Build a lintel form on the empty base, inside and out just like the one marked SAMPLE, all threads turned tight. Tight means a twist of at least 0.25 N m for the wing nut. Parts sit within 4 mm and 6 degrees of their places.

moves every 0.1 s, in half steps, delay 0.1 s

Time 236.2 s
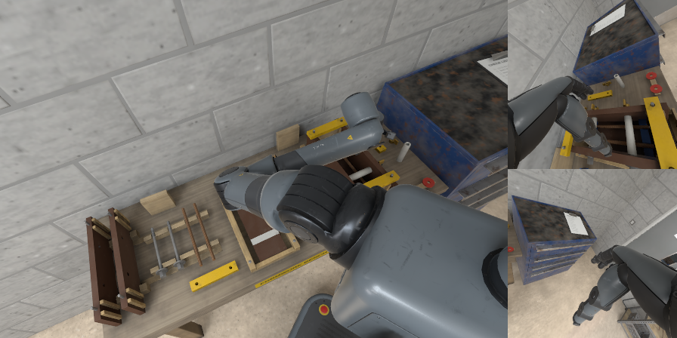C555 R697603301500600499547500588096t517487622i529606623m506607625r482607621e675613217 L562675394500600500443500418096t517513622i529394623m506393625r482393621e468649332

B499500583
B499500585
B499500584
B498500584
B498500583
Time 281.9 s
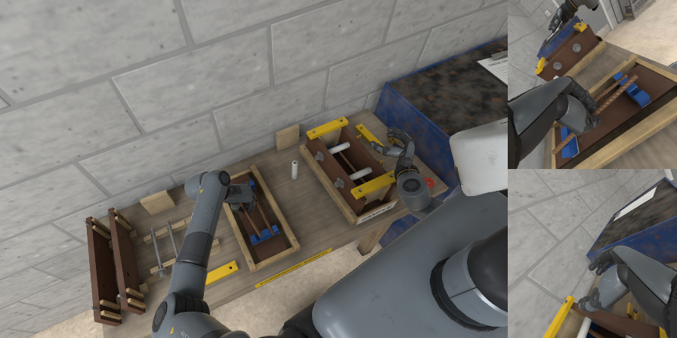C555 R588686402446521581583500555061t517508624i527585625m506586624r487540566e641652283 L473717359500600500406500466004t517466623i524445625m506447624r487448621e450652268

hold
hold
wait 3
L500502500501502502500
L500506500503506500500
L500510500504508502500
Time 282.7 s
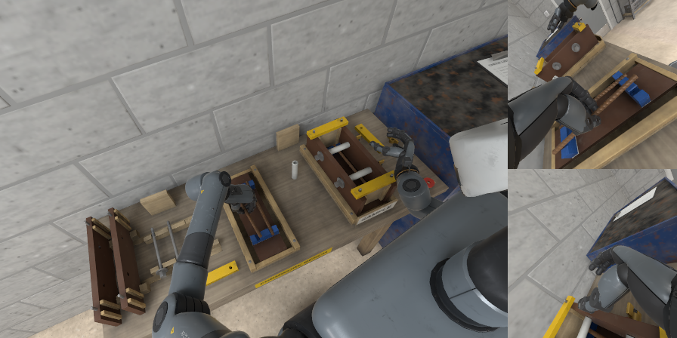C555 R588686402446521581583500555061t517508624i527585625m506586624r487540566e641652283 L473718359500600501405500468004t517466623i524445625m506447624r487448621e450652268

L502516499504508502500t501482494r500504498
L502518499504508502500
L502518499504506502500
L500516500
L500514500
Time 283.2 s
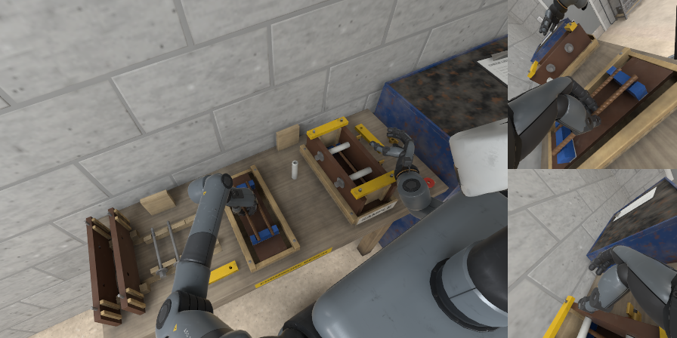C555 R588686402446521581583500555061t517508624i527585625m506586624r487540566e641652283 L473723359498600504403500474004t517466623i524445624m506447624r487449621e452653269

L500508500
L500504500
hold
hold
L500502500t500486496i499508497m500504499r500502499
Lt500495499i500503499m500501500r500501500
